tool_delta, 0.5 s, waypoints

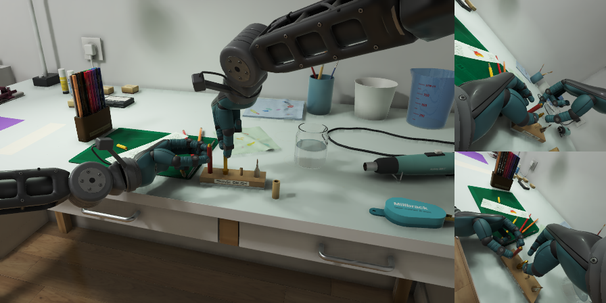R -6 296 649, 0 100 -1, -25 0 97, 10, tips 15 29 124, 15 65 125, 6 43 74, -10 40 66. L -50 314 652, 100 3 -1, -1 0 -100, 26, tips 15 -26 124, 21 -67 125, 4 -68 125, -10 -40 67. Base. Camera 372, 0 43 90, 100 0 0

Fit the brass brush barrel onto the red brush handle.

R500498523500500500490t501504499i501494498m501500499r500500500 L499503509499500500500i500500500m500500500r500500499 B500500500
